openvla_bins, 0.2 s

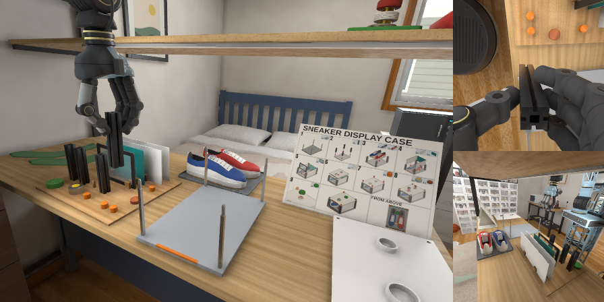R -280 -64 562, -3 93 36, 55 -28 79, 21, tips 0 -21 176, 30 15 177, 0 24 179, -30 16 177. Base. Camera 421, 6 -95 -31

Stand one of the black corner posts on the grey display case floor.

156 130 107 130 116 124 10 128 127 129 128 129 128 128 129 128 128 129 128 128 128 128
